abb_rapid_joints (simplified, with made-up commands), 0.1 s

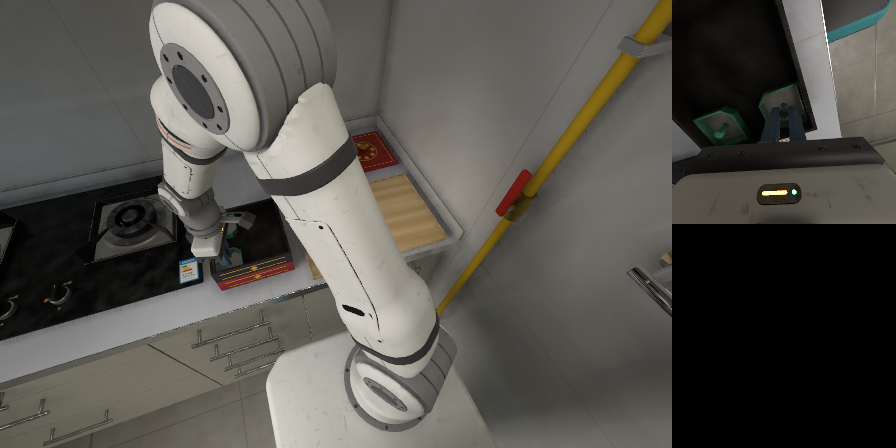R joints -36 23 122 0 35 -39, 414 255 82, 0 0 -100, -97 26 0, 11. Torso joints 485. Base. Camera -7 126 688, 57 -19 -80, -32 -95 0
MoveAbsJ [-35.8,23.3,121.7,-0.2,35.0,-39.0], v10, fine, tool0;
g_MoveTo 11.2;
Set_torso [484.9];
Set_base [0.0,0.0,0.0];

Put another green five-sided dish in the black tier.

g_MoveTo 21.2;
Set_base [-0.1,0.0,0.0];
